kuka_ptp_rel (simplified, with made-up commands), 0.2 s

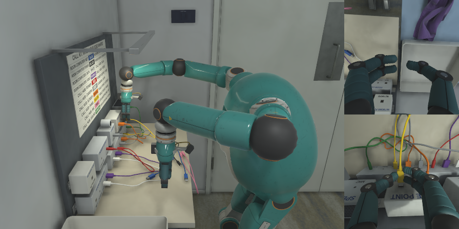R joints 97 58 -75 70 96 -86 -59, 602 -257 149, 5 2 -100, -4 100 2, 8, tips 0 -15 145, 12 10 146, -12 10 146. L joints 94 99 -74 125 103 -83 -42, 377 335 182, 4 1 -100, 0 100 1, 17, tips 0 18 129, 12 -17 130, -12 -17 130. Torso joints 461. Base. Camera 339 1010 682, 2 -93 -38, -100 -2 -1

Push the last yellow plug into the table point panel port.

R: PTP_REL {A1 0.22, A2 -0.90, A3 0.05, A4 -1.85, A5 -0.07, A6 -0.26, A7 -0.92}
R: GRIP(0.0)
L: GRIP(17.5)
